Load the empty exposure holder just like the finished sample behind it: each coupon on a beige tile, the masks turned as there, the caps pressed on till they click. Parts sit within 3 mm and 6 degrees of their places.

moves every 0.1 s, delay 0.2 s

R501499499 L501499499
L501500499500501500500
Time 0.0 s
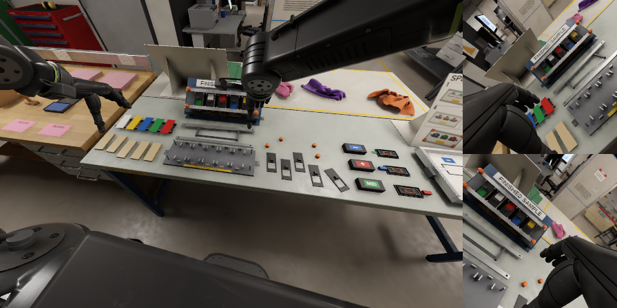C553 R512570342500600500522500597081t513490603i518589604m503590605r489590602l476588586e560493274 L421563330500600500478500402081t513510603i518411604m503411605r489410602l476412586e373527246

L502506501499505500500
L504516504497513500500e497515513
R501500498 L508528509495524499500e495526523
L513540514495534499500e496536534
L520549518496543499500e499540543
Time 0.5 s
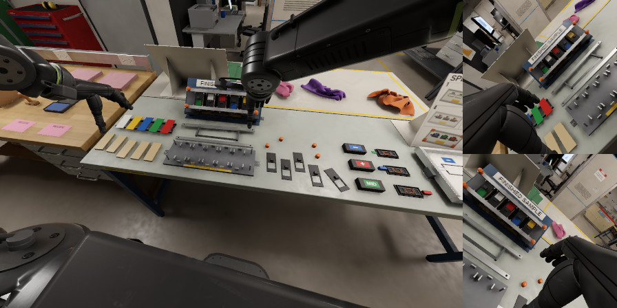C553 R512570342500600500522500597081t513490603i518589604m503590605r489590602l476588586e560493274 L421565331500600498470498404081t513510603i518411604m503411605r489410602l476412586e372531249

L528555519499548499500e503541549
L535555518502550498500
L538551516504548498500
L536544513506542498500
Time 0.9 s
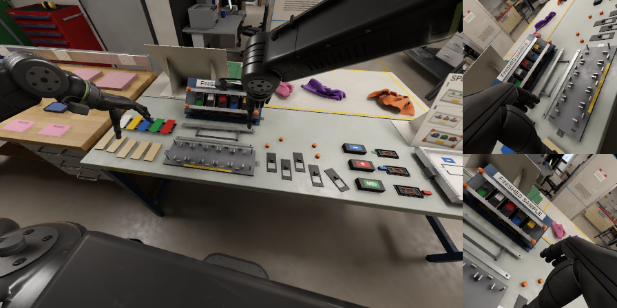C553 R513570342500600500522500597081t513490603i518589604m503590605r489590602l476588586e560493274 L426579336500600493436494423081t513510603i518411604m503411605r489410602l476412586e372540259

L529533509506532499500e511520533
L519521505505521499500e507511521
Le504503511
hold
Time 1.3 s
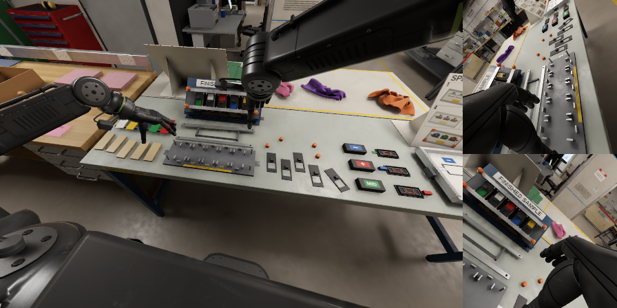C553 R512570342500600500522500597081t513490603i518589604m503590605r489590602l476588586e560493273 L438595341500600498407499464081t513510603i518411604m503411605r489410602l476412586e376551274

hold
hold
L501499499500500500500
hold
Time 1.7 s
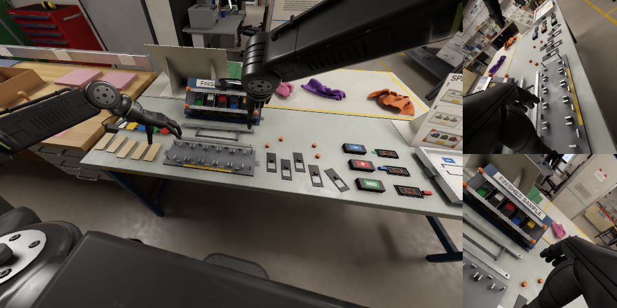C553 R512570342500600500522500597081t513490603i518589604m503590605r489590602l476588586e560493274 L439596342500600500405500470081t513510603i518411604m503411605r489410602l476412586e377551275

hold
Lr500504501
Li501500500m501500500r500524499l501513505
Li502500500r501551481l504539502
Lm502500500r502550460l506553481
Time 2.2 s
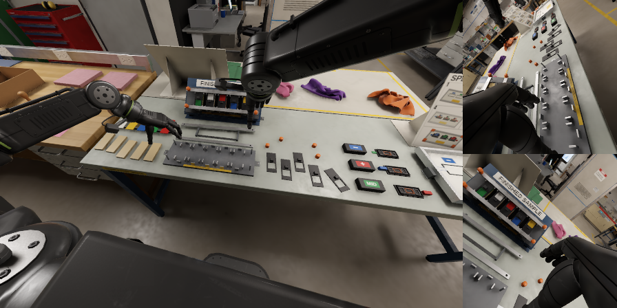C553 R512570342500600500522500597081t513490603i518589604m503590605r489590602l476588586e560493274 L439596342500600500405500470081t513510603i518411604m504411605r489418603l477415587e377551275

Lr503529457l505540461
Lr502507471l503517465
Lr500500489
Lr500499497l500499494
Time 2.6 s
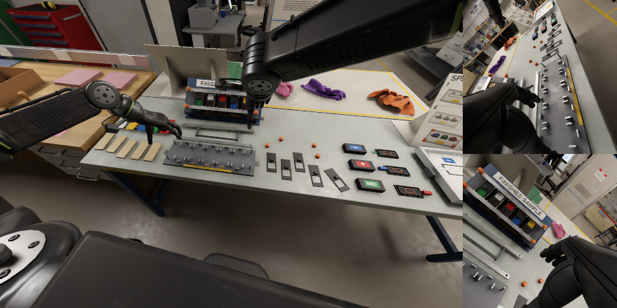C553 R512570342500600500522500597081t513490603i518589604m503590605r489590602l476588586e560493274 L439596342500600500405500470081t513510603i520411604m505411605r492466559l482469556e377551275

Lr500500499l500499497 B501501500
B504507501
L501499499 B508516502
B513526504
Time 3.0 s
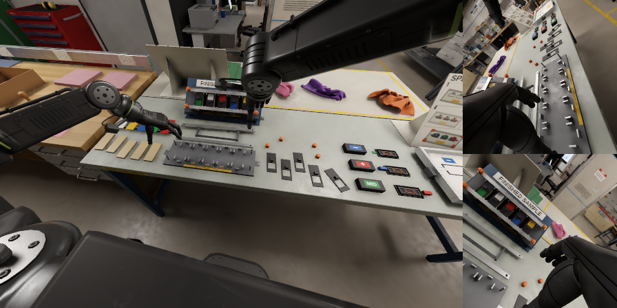C553 R512570342500600500522500597081t513490603i518589604m503590605r489590602l476588586e559493274 L439596342500600500405500470081t513511603i520411604m505411605r492466556l482467550e376551276

B519535505
B523543506
B526550506
B528554507
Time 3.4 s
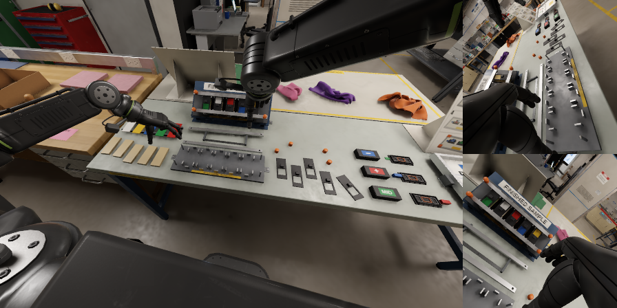C553 R512570342500600500522500597081t513490603i518589604m503590605r489590602l476588586e559493275 L439596342500600500405500470081t513511603i520411604m505411605r492466555l482467550e376551276

B529557508
B530558508
B530558508
B529556508
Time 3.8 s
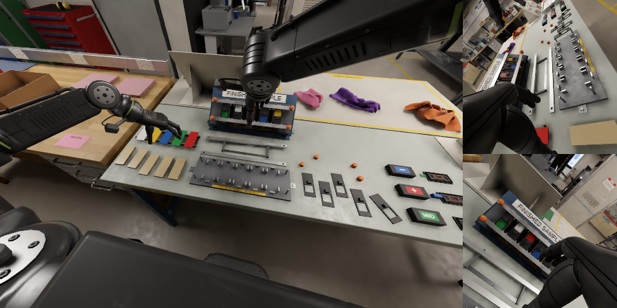C553 R512570342500600500522500597081t513490603i518589604m503590605r489590602l476588586e559493274 L439596342500600500405500470081t513511603i520411604m505411605r492466555l482467550e376551275

B527552507
B524546506
B521539505
B516532504
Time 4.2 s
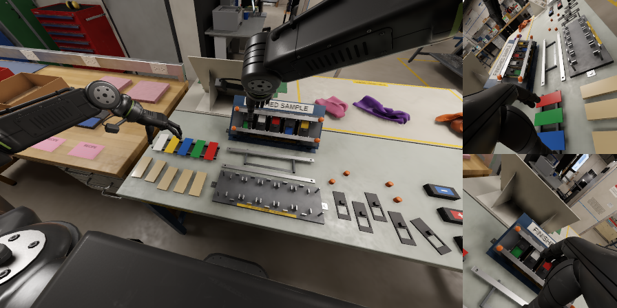C553 R513570341500600500522500597081t513490603i518589604m503590605r489590602l476588586e561492273 L440597341500600500405500470081t513511603i520411604m505411605r492466555l482467550e377551274

B512523503
B507512502
hold
hold
